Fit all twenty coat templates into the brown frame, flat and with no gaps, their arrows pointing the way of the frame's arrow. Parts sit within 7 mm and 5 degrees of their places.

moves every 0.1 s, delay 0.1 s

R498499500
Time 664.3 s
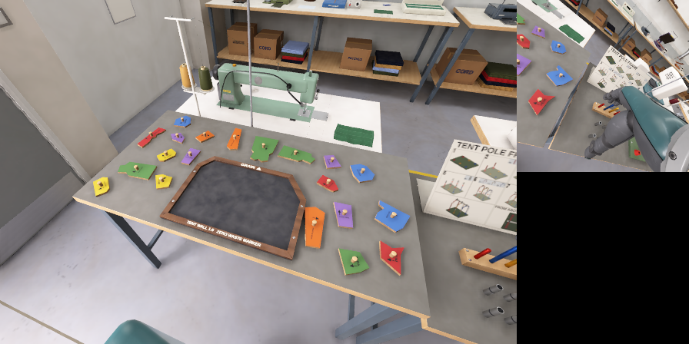C547 R637611293500600500547500588096t515488623i521606624m504606625r487607622l472604602e618564189 E528547

hold
Ri501500500r500489501l500498501
R499499499i502500500m501500500r500458494l502476507
Ri502500500m502500500r502437467l506446496
Rm502500500r503450448l507440468
Rl505463455
Rl501490465
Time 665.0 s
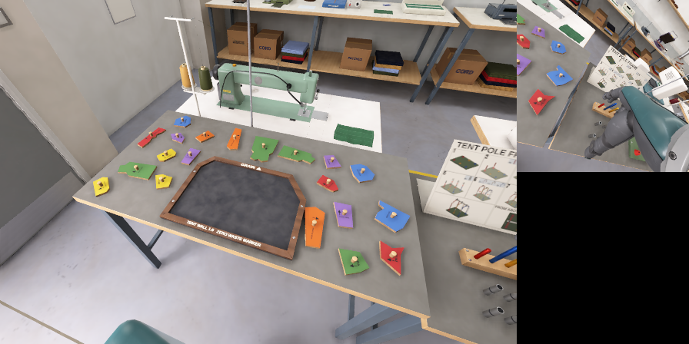C547 R637611293500600500548500588096t515488623i523605624m506606625r490540580l478541586e618563188 E528547

Rl500500486
Rr500501495l500501494
B501502501
B505507504
B509515507
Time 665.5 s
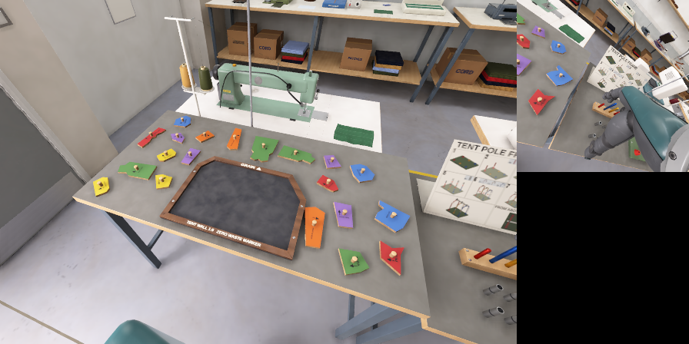C547 R637611293500600500548500588096t515488623i523606624m506606625r490540567l479539560e618563190 E528547

B514523511
B519530515
B523537519
B526543522
R499500500 B529549525
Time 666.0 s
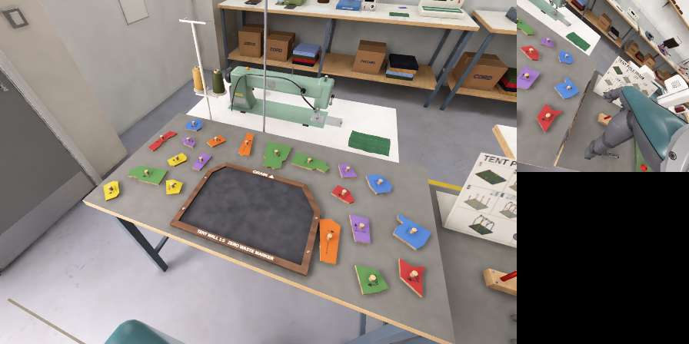C547 R636611293500600500547500588096t515488623i523606624m506606625r490540566l479539560e617564193 E528547

B532553527
B534557528
B535559530
B536561531
B537562531
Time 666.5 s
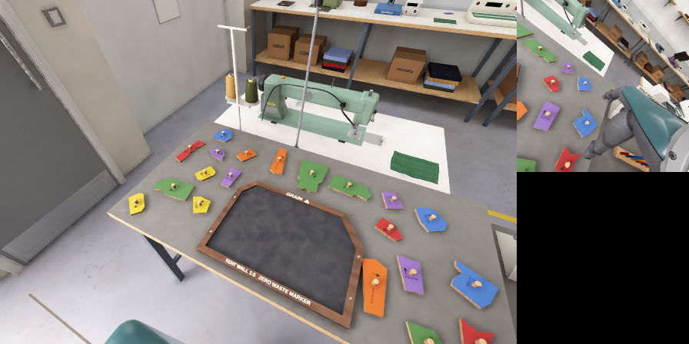C547 R637611293500600500548501588096t515488623i523606624m506606625r490540566l479539560e616563193 E528547

B538563531
B537562531
B536560530
B534557529
B532553527
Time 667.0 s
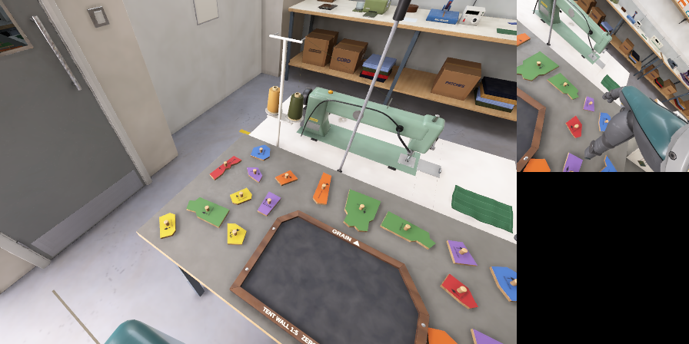C548 R637611292500600500548501588096t515488623i523606624m506606625r490540566l479539560e617563192 E528547

B529548524
B526542521
B522536518
B518530516
B514523512
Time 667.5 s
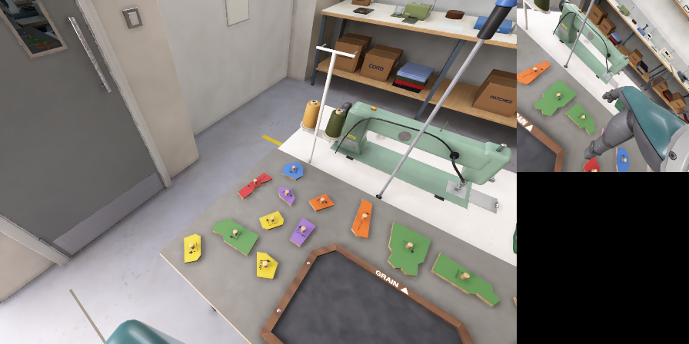C548 R637611292500600499548501588096t515488623i523606624m506606625r490540566l479539560e618563189 E528547

B510516508
B505508504
hold
hold
hold
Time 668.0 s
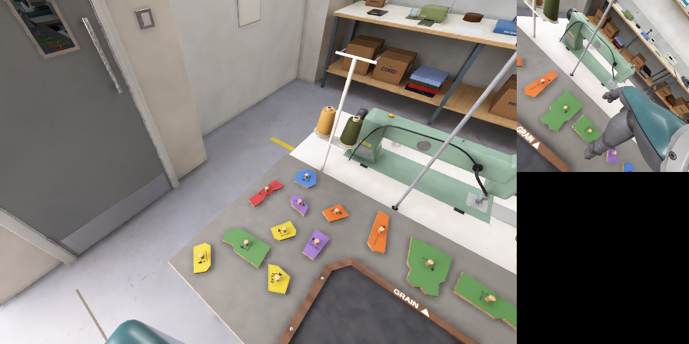C548 R637611292500600500548501588096t515488623i523606624m506606625r490540566l479539560e618563187 E528547

hold
hold
hold
hold
hold
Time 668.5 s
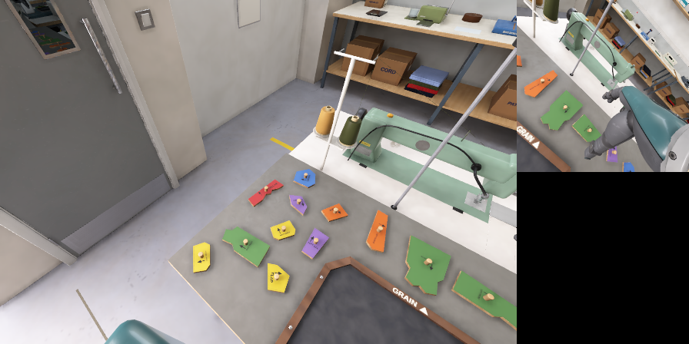C547 R637611293500600500548500588096t515488623i523606624m506606625r490540566l479539560e618563188 E528547

E498500
E483503
E456507
E423513
E391518
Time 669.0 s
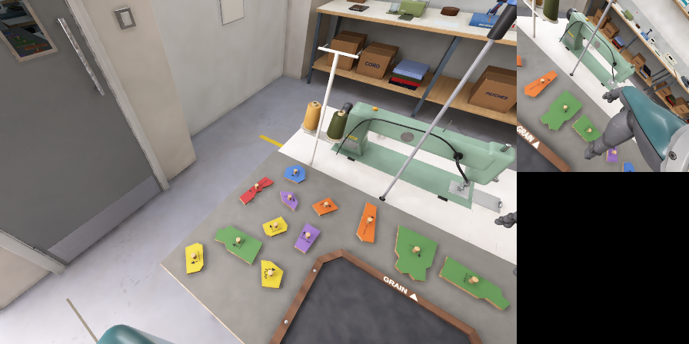C549 R627611311500600500535500594096t515488623i523606624m506606625r490540566l479539560e623563206 E520549

E366522
E350524
E346525
E353524
E372521
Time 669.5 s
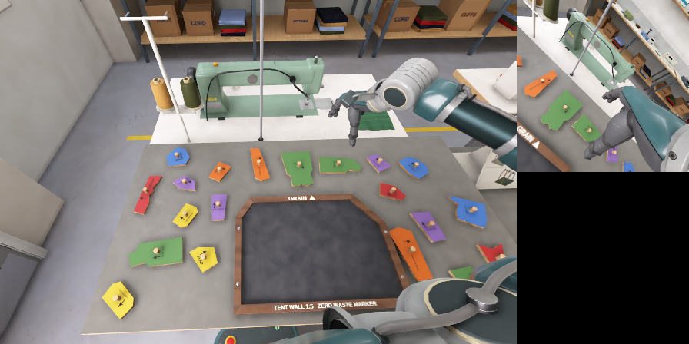C556 R539609377500600499461500592096t515488623i523606624m506606625r490540566l479539560e608561297 E477556

E400517
E435511
hold
hold
hold
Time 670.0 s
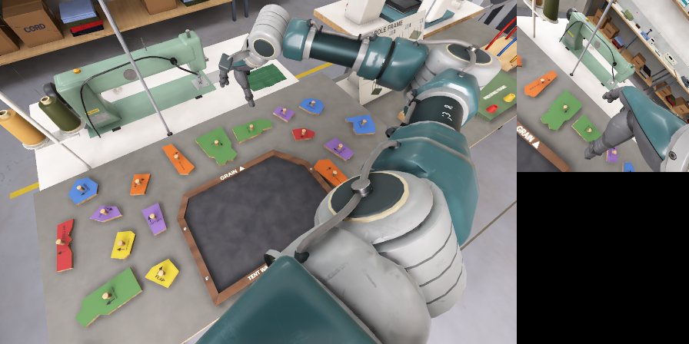C560 R486608382500600500431500573096t515488623i523606624m506606625r490540566l479539560e579560332 E456559

hold
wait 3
R499499498
R496499498501499500500
R491499499502498500500
R487500499502497501500e492514503
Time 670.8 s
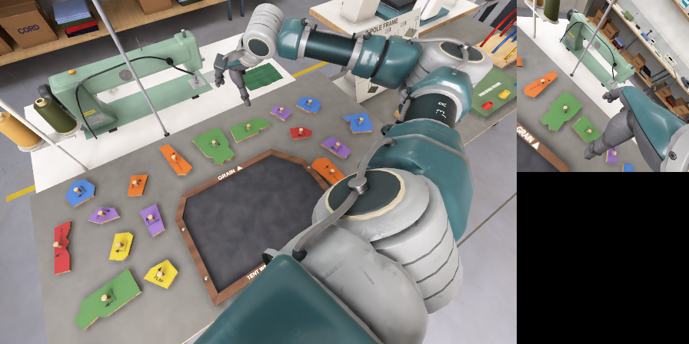C560 R483608382500600501430500571096t515488623i523606624m506606625r490540566l479539560e577561333 E456559

R485501499503497501500e490523502
R484503500504497501500e488528501
R485504501504498502500e487532499
R489506502503500503500e488537495
R496509504502502502500e489540491
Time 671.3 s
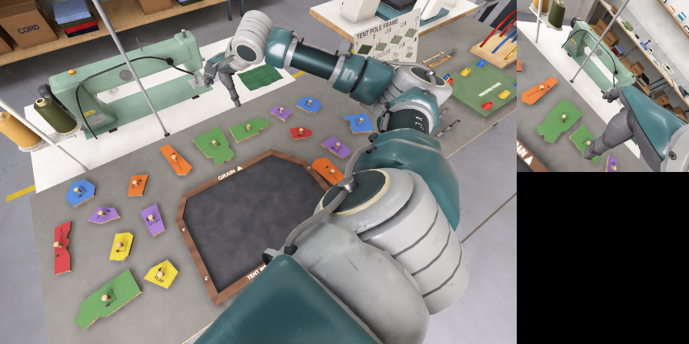C560 R476610383497600506427494569096t515488623i523606624m506606625r490540566l479539560e571576333 E456559

R503513506501504502500e490541487
R511517507500506502500e492542482
R521521507500508501500e495542477
R529525507499510499500e497539473
R535527506497511498500e498534473
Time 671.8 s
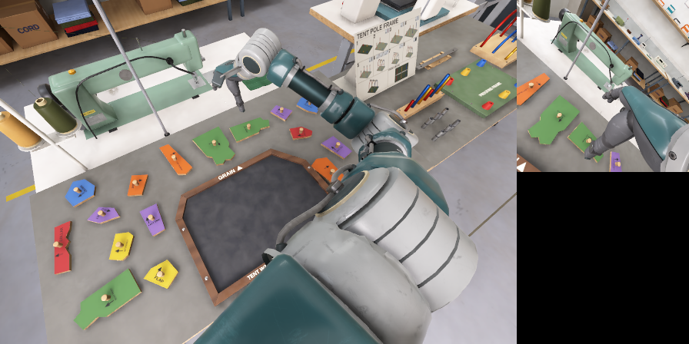C560 R485621388496600505438493578096t515488623i523606624m506606625r490540566l479539560e567598323 E456559

R537527504497511498500e500529473
R536525501497511498500e501524475
R531521499497509497500e501518479
R524515498498506497500e501511486
R514508498499504498500e501506492
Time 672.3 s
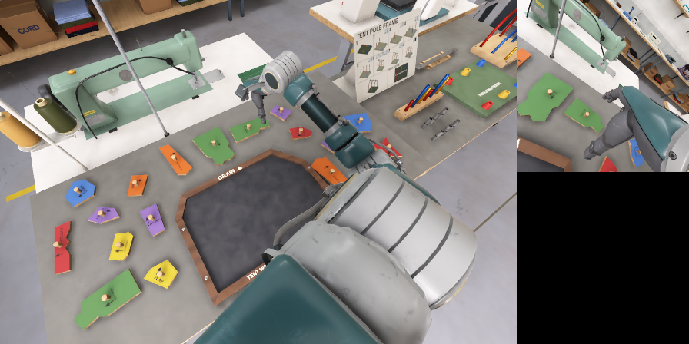C560 R501632389499600500450499587096t515488623i523606624m506606625r490540566l479539560e568609311 E456559

R505503498
hold
hold
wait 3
R500498498
R500498497
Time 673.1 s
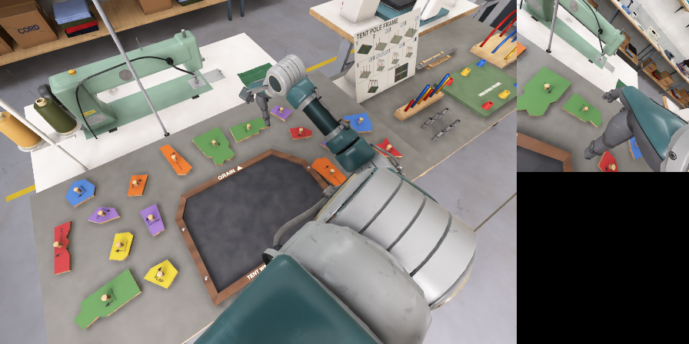C560 R502633389500600500452500588096t515488623i523606624m506606625r490540566l479539560e568610310 E456559

hold
hold
hold
R499502500t500505501i500491501m500494500
R497505503t500511501i500486501m500489500
R494514508t500511501i501486500m500488500
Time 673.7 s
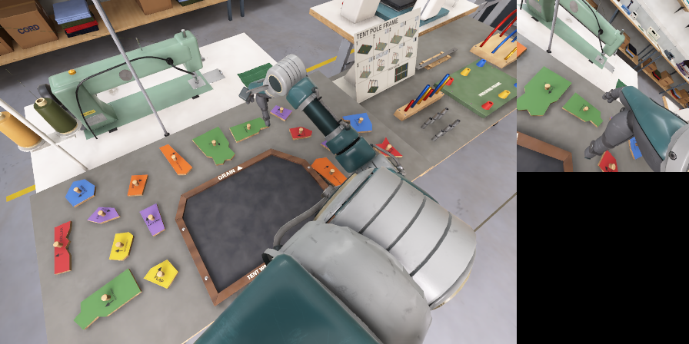C560 R502634389500600500452500588095t515491624i523599625m506603625r490540566l479539560e567610310 E456559

R490523514t500513500i501489500m500488500
R487536520t500512500i500488500m500488500
R485543523t500512500i500487500m500488500
R485540523500500500500t500512500i500488500m500488500
R486530520t500511500i500488500m500488500
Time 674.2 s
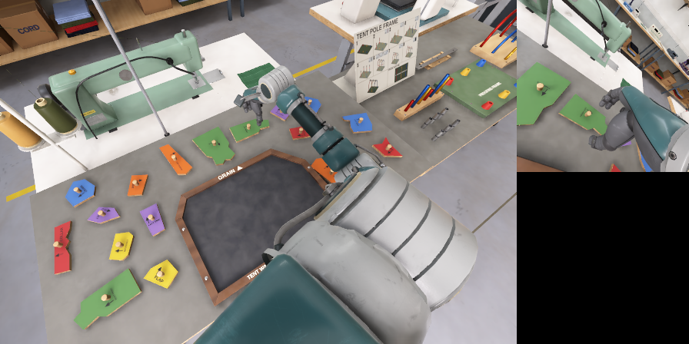C560 R496650398500600499451501587055t515510624i524578625m506583625r490540566l479539560e557613313 E456559

R490518514t500510500i500489500m500488500
R494510507t500509500i500495500m500488500
R498504502t500509500i500496500m500495500
Rt500503500m500496500
R500499499t500504500
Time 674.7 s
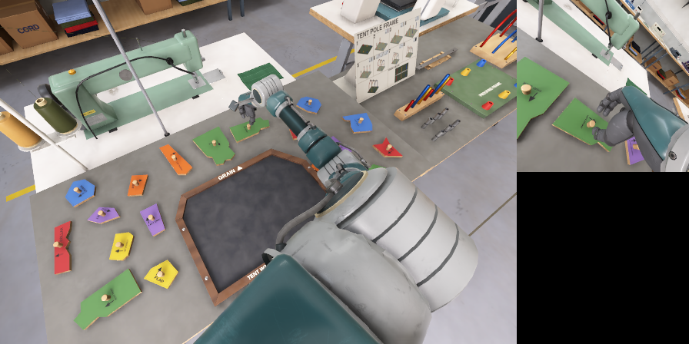C560 R493658404500600499451501587026t515525624i524566625m506567625r490540566l479539560e552613315 E456559

Rt500504499i500497499m500497499
Rt501513497i499494499m500493498r500500497l500500498
Rt500501500i500501500m501500500r500500499l501500500
Rm500502501r500500501
Rl500500501
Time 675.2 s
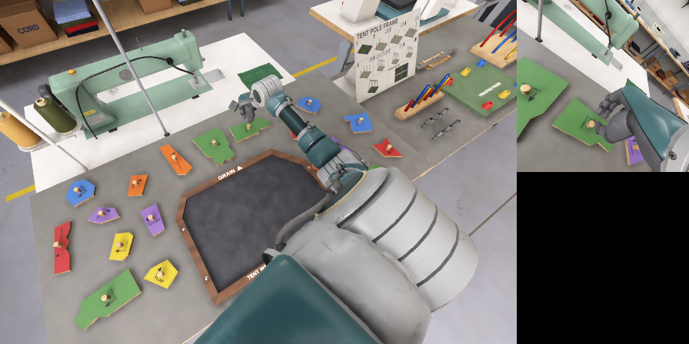C560 R493658404500600499451501587016t515532623i524563625m506563625r490540565l479539559e552613315 E456559

Rr500500501
hold
hold
R500503497
R501508497
R501513497
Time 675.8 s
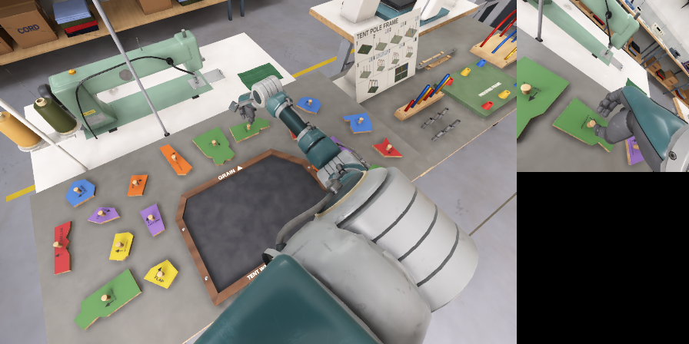C560 R493659404500600499451501587022t515529624i524566625m506565625r490540566l479539560e552614315 E456559

R501515498
R500515498
R500513499t500503500i500498500m500497500
R500508499t500505500i500495500m500495500
R500504498t500505500m500495500
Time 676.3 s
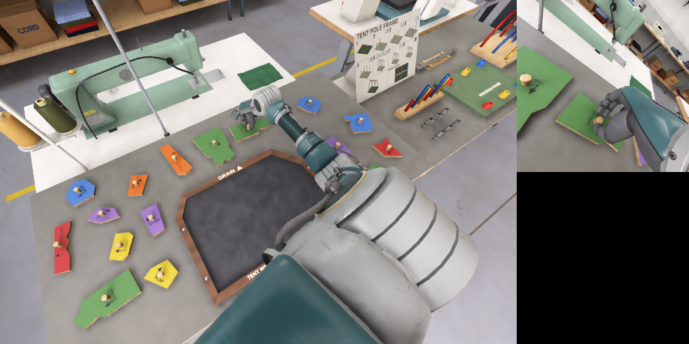C560 R493667403500600499451501587015t515532624i524562625m506561626r490540566l479539560e550615314 E456559

Rt500504500i500495500m500494500
Rt500504500i500495500m500494500
Rt500504500i500495500m500494500
Rt500505500i500495500m500494500
Rt500503499i499499499m500498499
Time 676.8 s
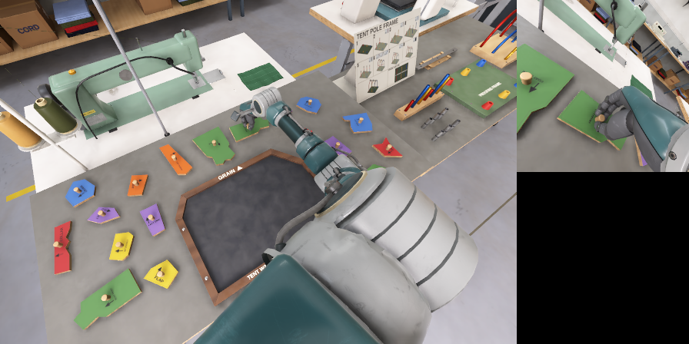C560 R493667403500600499451501587006t515535625i524557626m506555626r490540566l479539560e550615313 E456559

R500499499t501507497i499497498m500498497r500500498l500500499
Rt501512496i499496498m500496497r500500497l501500497
Ri499495498m500495497r500500497
R500497499i499494498r500500497l501501497
R500492498r500500497
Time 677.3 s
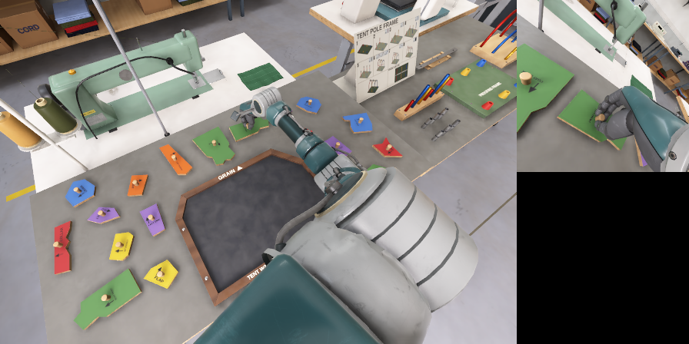C560 R493667403500600499451501587004t515537624i524558625m506554625r490540563l479540557e550615313 E456559

R500485498i498493498r500500497l500500498
R500477495500499500500r500500497l500500498
R499471491500497500500
R498472482500493500500r500501497l500501498
R496478471500489500500
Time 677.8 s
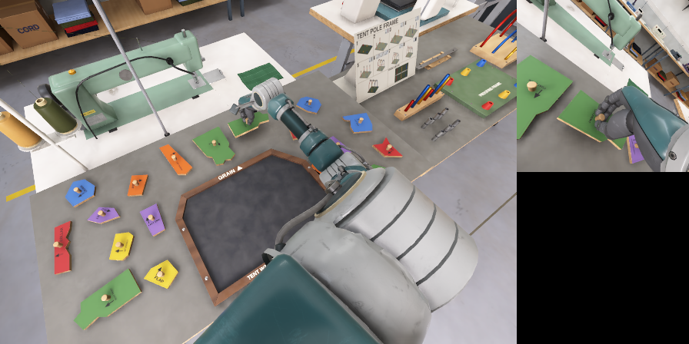C560 R492656400500600500447500585004t515537624i524558626m506554625r491540559l479540553e555613313 E456559

R494487458500484500500
R492494447500479500500m500496499r499501499l500501498
R491498438500476500500
R490499434499474500500
R490500432499473500500r500501499
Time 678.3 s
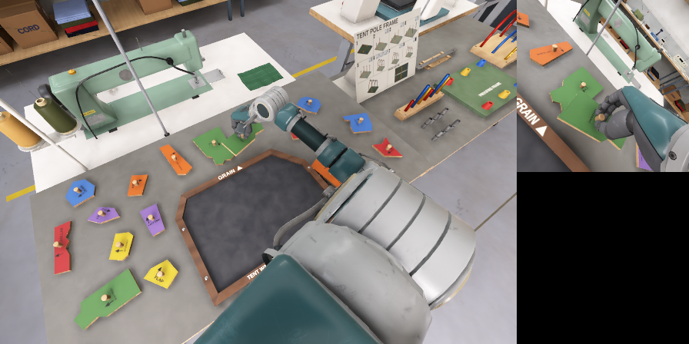C560 R488652373500600500420500560004t515537624i524558626m507554625r490541557l478542551e569612305 E456559

R490500432499473500500e522494484
R490500431499473500500e519494486
R490500431499473500500e517493490
R490501432499473500500e515493493
R490500432499473500500e511494496
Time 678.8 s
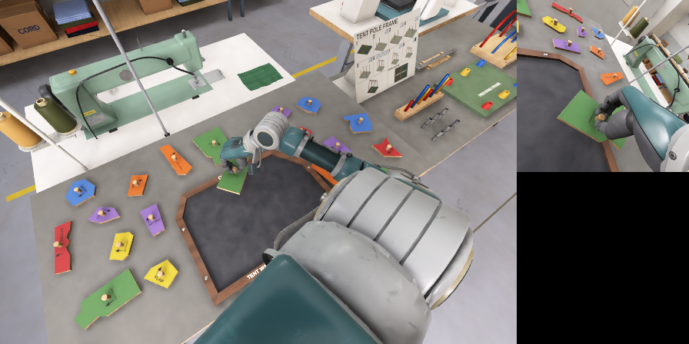C559 R483653338501600500401501516004t515537624i524558626m507554625r490542556l478542551e579609299 E456559

R489500432499473500500e507497497
R490500432499473500500
R490500432500473500500
R490501433500474500500
R490503437499475501500
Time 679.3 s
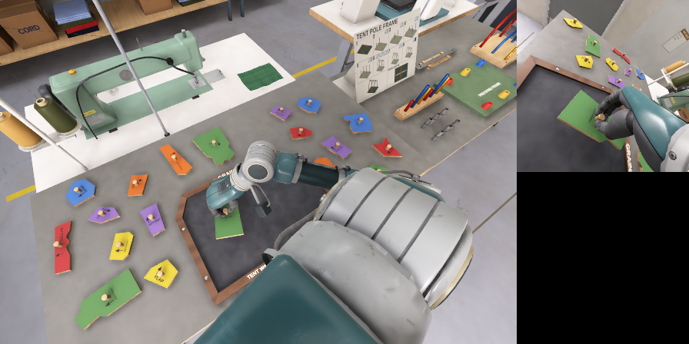C559 R478653304501600500405501468004t515537624i524558626m507554625r490542556l478542551e579610298 E456559

R491505443499477501500e486513496
R492508454499482500500
R494509465499487500500
R496509477500491500500
R498508486500494500500
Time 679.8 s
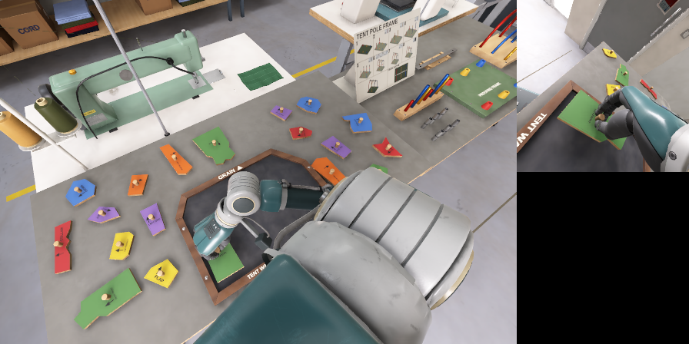C559 R475656282501600500419500442004t515537624i524558626m507554625r490542556l478542551e572615296 E456559

R499505493
R499501497
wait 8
R500500499
R500501499
hold
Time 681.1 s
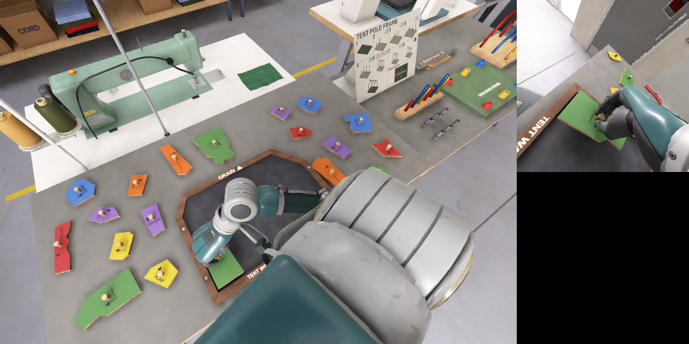C559 R474658281501600499420500440004t515537624i524558626m507554625r490542556l478542551e572616296 E456559

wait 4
Rm499497499r500501500
hold
hold
R499504499
R499507499
R499509498
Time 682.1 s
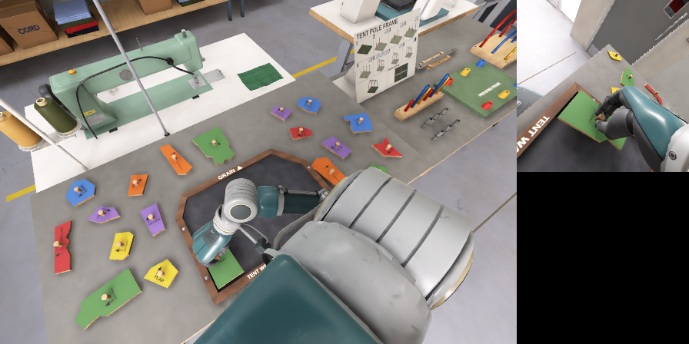C559 R474659281501600499420500440003t515537624i524558626m506554625r490543556l478542551e572616296 E456559

R499509498
R500509499
R500508499
R500507499
R499506499
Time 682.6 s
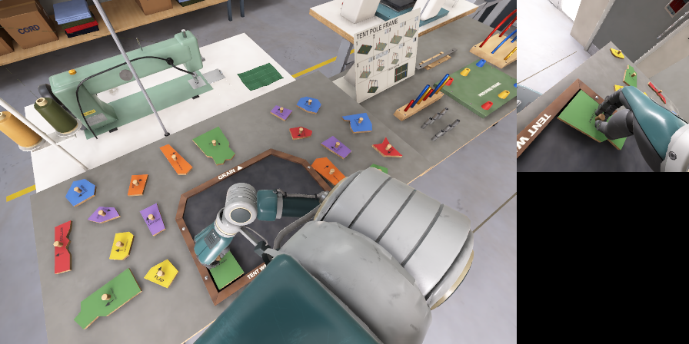C559 R474664280501600499420500440003t515537624i524558626m506554625r490543556l478542551e572617294 E456559

R500504498
R500502496
R500501495
R500500496
R500501497
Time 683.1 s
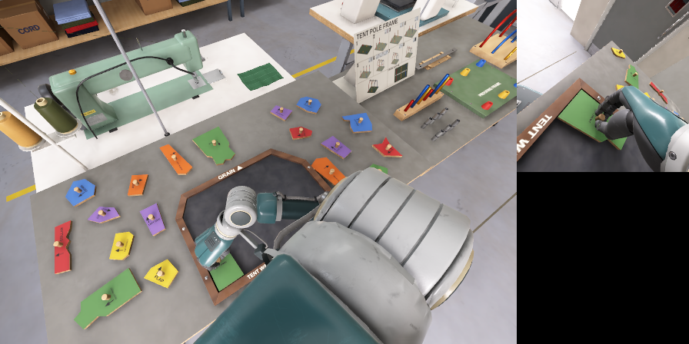C559 R474665279501600499420500440003t515537624i524558626m506554625r490543556l478542551e572617294 E456559

R500502499
hold
hold
hold
Rt500510496m500499499
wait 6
R499500498500501500500
R499501497t500507498i499494498
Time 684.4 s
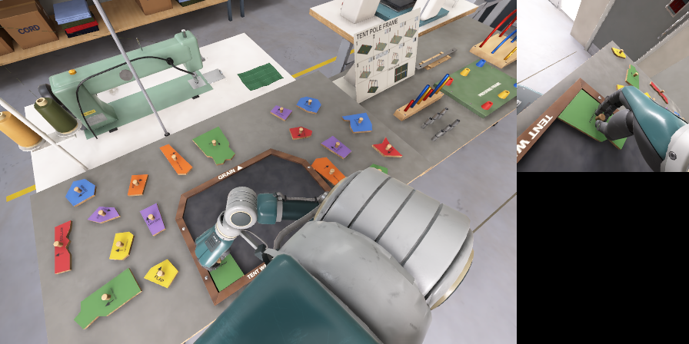C559 R474666279501600499420500440003t515537624i524557626m506554625r490543556l478542551e572617293 E456559

Rt500502499i500498499m500499500
Rt500499500i500501500m500501500
R500501498i500502500m500502500
Rt500499500i500503500m500503500
Rt500498500i500503500m500503500
R500500499t501494500i500506500m500508500r500499501l500499501
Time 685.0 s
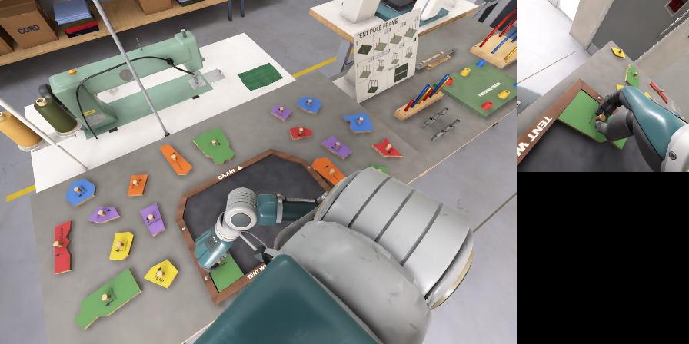C559 R474666279501600499420500440007t514535624i524559625m505556625r490543556l478542551e572617293 E456559

R500491499t501491500i500506500m500511500r500498504
R500480499t501491500i500505500m501508500r500499503l501498505
R498474502t500497500i500502500m501503500r500499507l501499504e497498506
R494473505500499500500t500501500r500499505e492501509
R484478509500498500500i500499500r500499505l500500502e481505513
